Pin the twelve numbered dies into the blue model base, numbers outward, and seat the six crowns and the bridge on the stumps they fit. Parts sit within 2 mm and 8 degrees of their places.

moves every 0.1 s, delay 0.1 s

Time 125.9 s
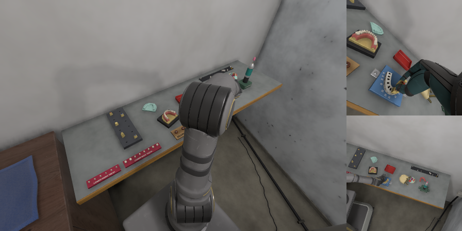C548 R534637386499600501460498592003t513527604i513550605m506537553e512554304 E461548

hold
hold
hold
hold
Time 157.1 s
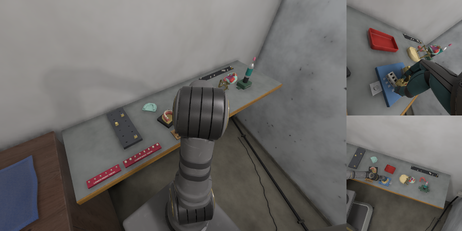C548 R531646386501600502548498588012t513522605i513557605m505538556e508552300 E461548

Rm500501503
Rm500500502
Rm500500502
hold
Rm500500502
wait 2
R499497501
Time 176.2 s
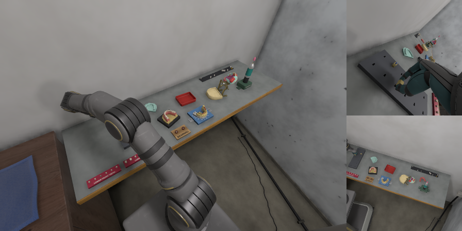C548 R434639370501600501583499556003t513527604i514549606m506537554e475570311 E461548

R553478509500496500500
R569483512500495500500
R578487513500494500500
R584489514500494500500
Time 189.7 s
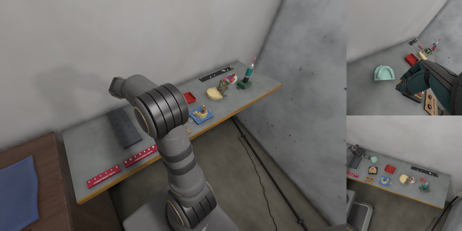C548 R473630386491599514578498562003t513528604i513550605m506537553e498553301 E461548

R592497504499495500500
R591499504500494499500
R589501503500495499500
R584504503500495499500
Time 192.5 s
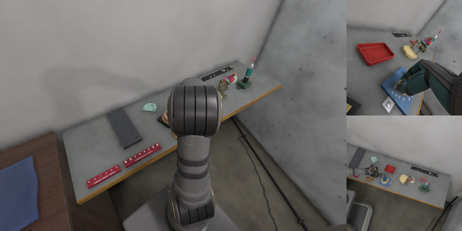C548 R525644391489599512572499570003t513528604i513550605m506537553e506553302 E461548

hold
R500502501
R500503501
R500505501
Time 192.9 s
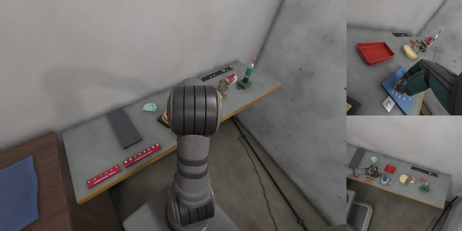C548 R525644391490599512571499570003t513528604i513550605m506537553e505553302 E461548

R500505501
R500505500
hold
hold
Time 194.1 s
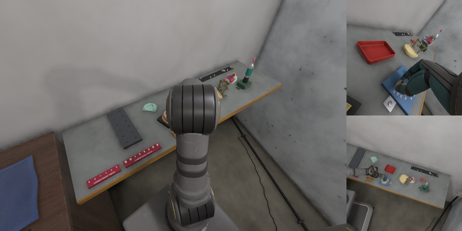C548 R525646391490599512571499570006t513526605i513552606m506537553e505553303 E461548

Rt500496500i499504500
Rt500498500m500499503
Ri500502500m500500505
Rm499500506
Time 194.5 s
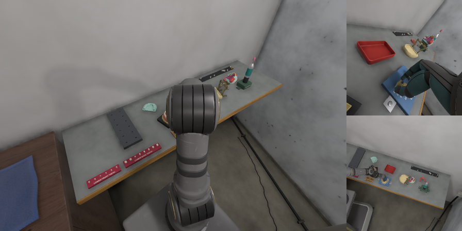C548 R525646391490599512571499570011t513522605i512556606m506537554e505553303 E461548

Rm499500505
Rm500500504
Rm500499503
Rm500500502
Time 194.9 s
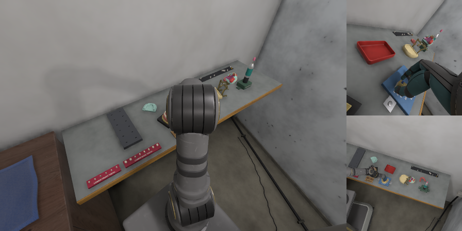C548 R525646391490599512571499570011t513522605i513557606m505536561e505553303 E461548

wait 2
R500497500
R499493500
R498486501
R495479501500498500500
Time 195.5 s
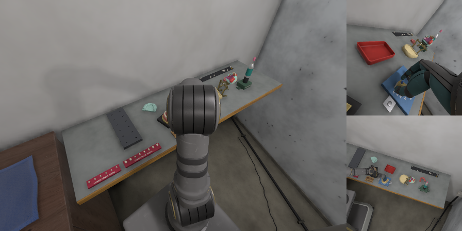C548 R525644391490599512571499570012t513522605i513557606m505536562e505553302 E461548

R486472503500495500500
R475467505500491500500
R457466509500486500500
R442468511500482500500
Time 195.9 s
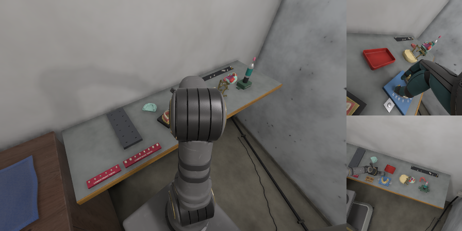C548 R520637392489599512568499574011t513522605i513557606m505536562e506552298 E461548

R429474514500478500500
R422483515500475500500
R419494516500474500500
R419505515500474500500
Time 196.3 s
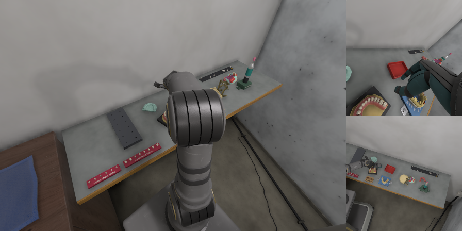C548 R505626393487599509549499587011t513522605i513557606m505536562e510548293 E461548

R424514514500476500500
R433519512500478500500e489510526
R449519509500483501500
R464515507500488501500
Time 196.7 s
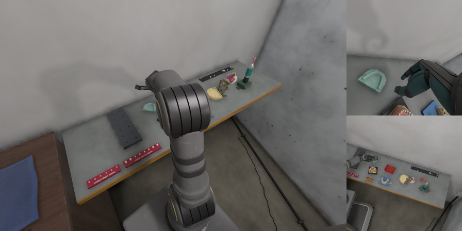C548 R480630397486599505524499597011t513522605i513557606m505536562e506551302 E461548

R479509504
hold
hold
hold
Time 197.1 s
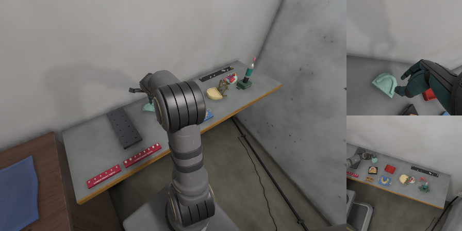C548 R475632398485599504518499598011t513522605i513557606m505536562e505552304 E461548

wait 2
R501495500e500496500
R501487500e500488500
R501477501e500479499
R500469501e501473498
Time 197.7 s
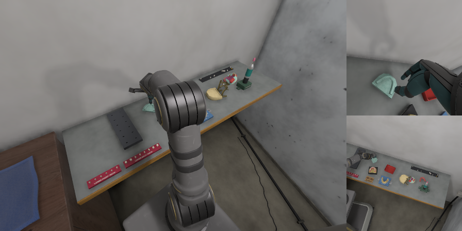C548 R475631398485599504518499598011t513522605i513557606m505536562e505552304 E461548

R500466501e501471498
R500468500e501471499
R500470500e500471499
R500472500e500471500
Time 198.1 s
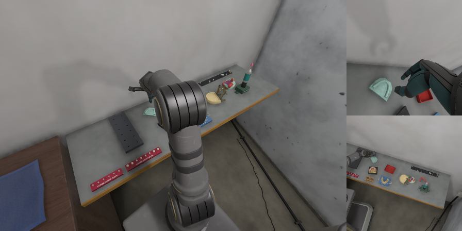C548 R473631399485599504518499598011t513522605i513557606m505536562e503553304 E461548

R500474500e499471501
R500480500e499474502
hold
hold
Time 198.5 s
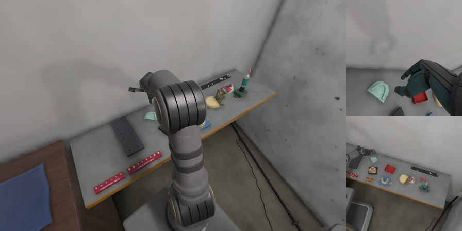C548 R475630397485599504518499598011t513522605i513557606m505536562e505551303 E461548

hold
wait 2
B500497500
B499491500
B499482500
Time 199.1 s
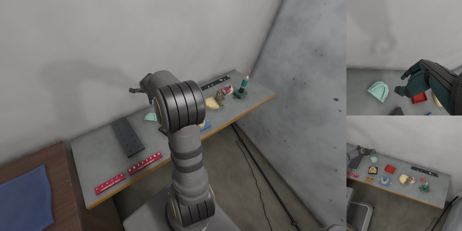C547 R470631399485599504517499598011t513522605i513557606m505536562e501551306 E461548

B498474500
B498467500
B497460500
B497453499
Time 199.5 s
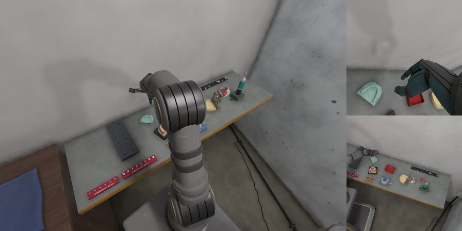C547 R480633398485599504518499598011t513522605i513557606m505536562e510553304 E461548

B496446499
B496441500
B496435500
B495431500
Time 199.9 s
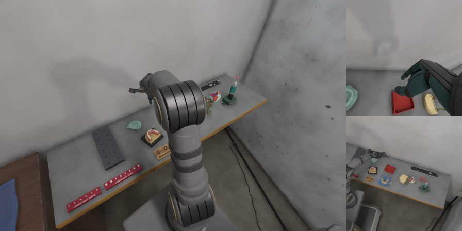C548 R475632400485599504518499598011t513522605i513557606m505536562e505552306 E461548

B495427499
R501500501 B495425499
B495423499
B494421500
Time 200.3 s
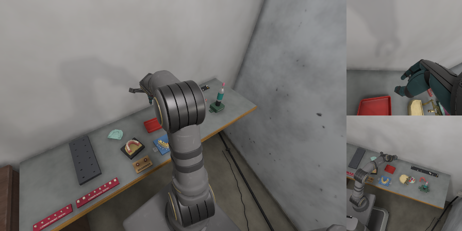C548 R476633399485599504518499598011t513522605i513557606m505536562e506553305 E461548

B494420500
B495421500
B495422499
B495424500
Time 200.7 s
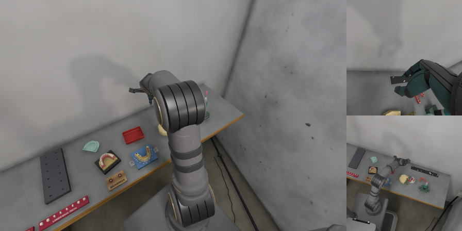C547 R475631403485599504518499598011t513522605i513557606m505536562e504551309 E461548

B495427500
B495431500
B495435499
B496439499
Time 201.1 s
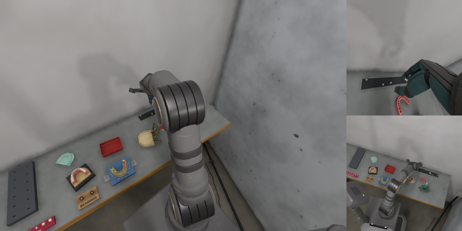C547 R472633401485599504518499598011t513522605i513557606m505536562e502553307 E461548

B497445500
B497451500
B497458500
B497465499
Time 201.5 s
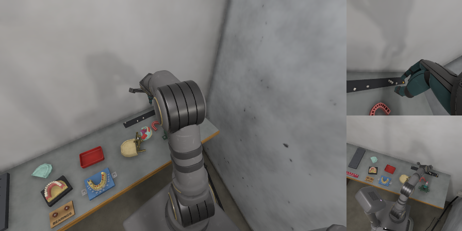C548 R474633399484599504518499598011t513522605i513557606m505536562e504553305 E461548

B498473500
B499481500
B499489500
hold
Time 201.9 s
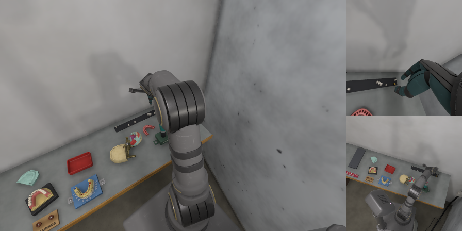C548 R474633399484599504518499598011t513522605i513557606m505536562e504553305 E461548

hold
hold
hold
hold
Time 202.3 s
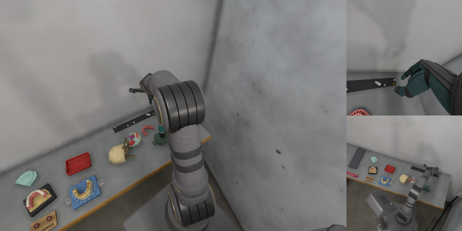C547 R474633398485599504517499598011t513522605i513557606m505536562e505553304 E461548

Rt500499500i500501500
Rt500494501i499507501
Rt500483501i499519501
Rt500474500i500524500
Rt500474498i500524497
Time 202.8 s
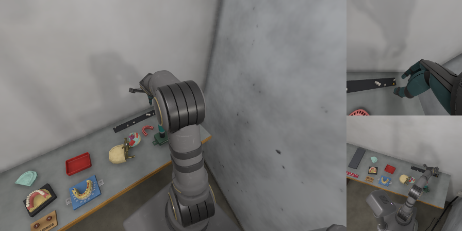C547 R474634398485599504517499598022t512516606i512565607m505537562e505553304 E461548

Ri501514497
hold
hold
hold
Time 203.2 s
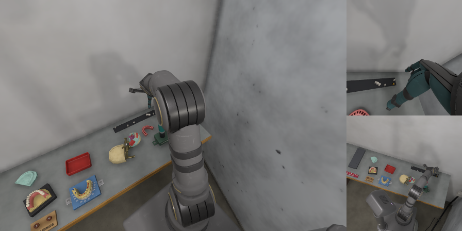C547 R474634398485599504517499598059t512491604i513588604m505537562e505553304 E461548

R498502501500496499500t501507501i500496501
R496505503499491497500t501511498i500491499
R492510505499481493500t500513492i500489495
R489515508499471489500t500512487i500487487
R485521510501461485500t500510489i500489488
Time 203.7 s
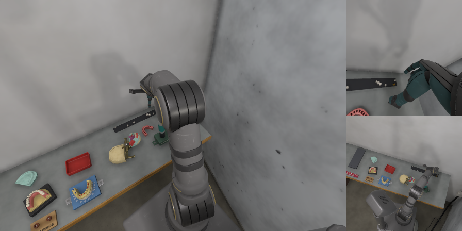C547 R473635398487599502510499599043t513502602i513578603m505537562e505554306 E461548

R482526511503454483500t500511493i500490492
R480529512505450482500t501510497i501490497
R479530511507448483500t501510499i501489500
R481528510509451485500t500506500i500498500
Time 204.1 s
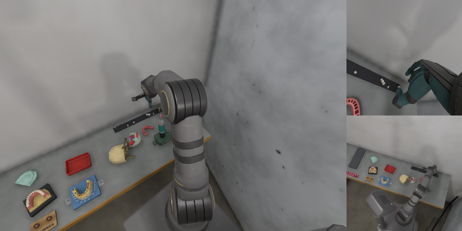C547 R468643402506600503461500592020t514516591i514562591m505537562e509560317 E461548

R483525509510456487500t499501499i500499499m500500499
R488519507509466491500t500498500i501496500m500500501
R491514505507475494500t501500500m500500501
R495508503504485497500t501503500
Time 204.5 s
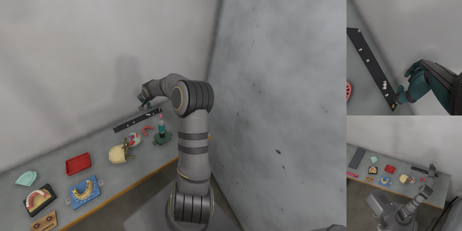C547 R463651405515597517424500565015t514519590i514557591m505536562e515567325 E461548

Rt501504500i500498500
Rt500504500
Rt500500499i500498499m500500499
Rt500502499i501496499m500500498
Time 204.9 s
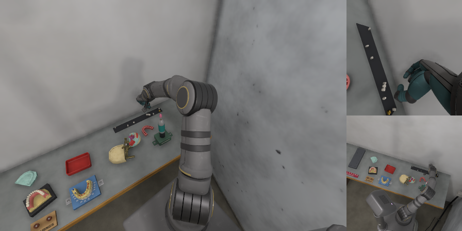C547 R462652405515597521419500558010t515523591i515555592m505537563e517568326 E461548

Rt500499500i499500500m499500500
Rt500502500i500499500m500500499
Rt500501501i499502501m500500501
hold
hold
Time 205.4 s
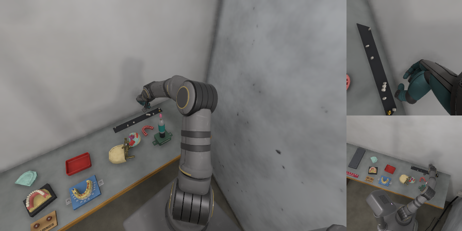C547 R462652405515597521419500558008t514524591i515554592m505536562e517568326 E461548

R502502501498502501500
R505505503496505503500
R510510505491511507500
R515515508487516511500
R520521510484522516500
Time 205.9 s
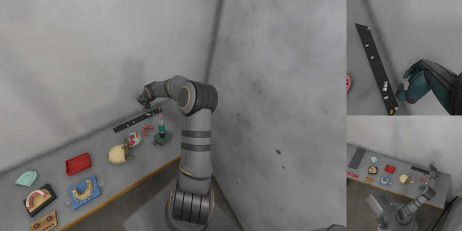C547 R463653406513598517421500561008t514524591i515554592m505536562e518569327 E461548

R523525511482525520500
R524526511482525522500
R523525510484523521500
R519520508488519517500
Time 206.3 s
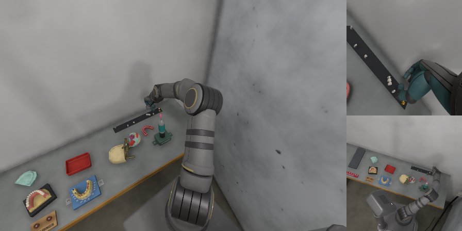C547 R470661408494600495440500580008t514524591i515554592m505536562e526578332 E461548

R513515505492514513500
hold
R503504501
R501501501
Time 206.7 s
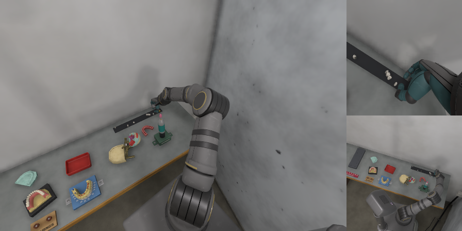C547 R473666410480597489452500588008t514524591i515554592m505536562e530582333 E461548

hold
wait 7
R499500499
hold
hold
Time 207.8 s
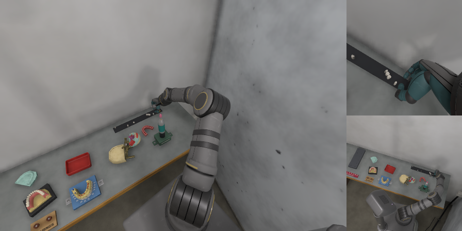C547 R474666410479597488453500588008t514524591i515554592m505536562e530582334 E461548

hold
hold
R498502499
R496505498
R493510497
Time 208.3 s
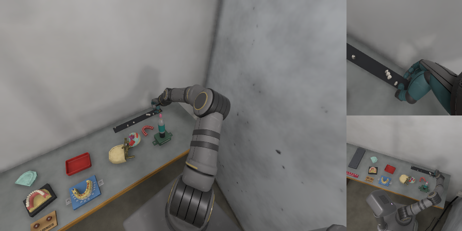C547 R473667410479597489453500588008t514524591i515554592m505536562e530582334 E461548

R492514497
R494515497
R496514498
hold
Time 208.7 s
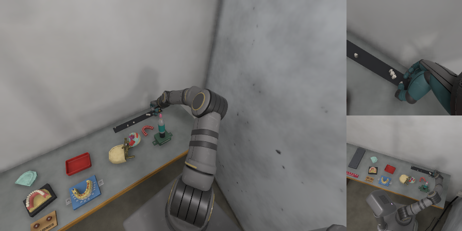C547 R471670409479597488453500588008t514524591i515554592m505536562e529583335 E461548

hold
hold
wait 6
Rt500505500i501495500
hold
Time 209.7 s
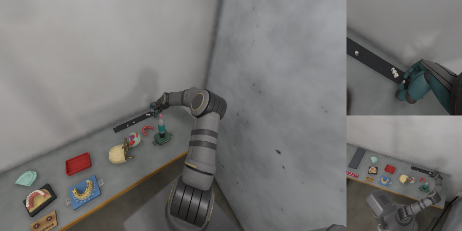C547 R471672408479597488453500588008t514524591i515554592m505536562e528584335 E461548

Ri501495500
Ri500495500
Ri500495500
Rt500502500i500495500
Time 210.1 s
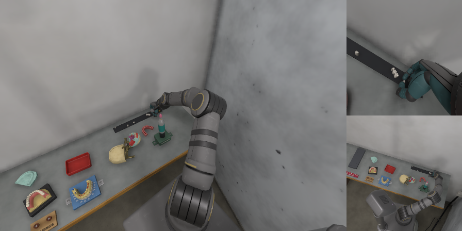C547 R471672408479597488453500588001t515529591i515548592m505536562e529584335 E461548

Rt500499499i500499499
Rt500501498i500498498m500500499
Rm500500498
Rt501503499i501497499m500500497
